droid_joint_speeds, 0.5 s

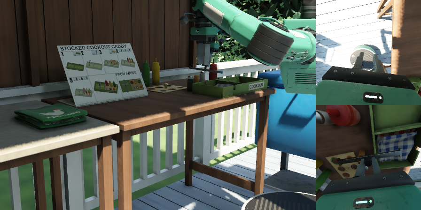R joints 107 59 -100 110 -80 82 -17, 562 -287 946, 10 13 -99, -91 40 -4, 21. L joints 101 80 -75 124 -72 111 -87, 403 399 1027, -1 0 -100, 71 -70 0, 30. Torso joints 519. Base. Camera 84 1649 1142, 36 -91 -21, -93 -37 0

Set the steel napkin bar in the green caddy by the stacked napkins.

[0.00, 0.05, 0.06, 0.60, -0.08, -0.19, 0.60, 0.88, 0.00, -0.01, 0.00, -0.01, 0.00, 0.00, 0.00, 0.73, -0.002, 0.000, 0.000, 0.000]
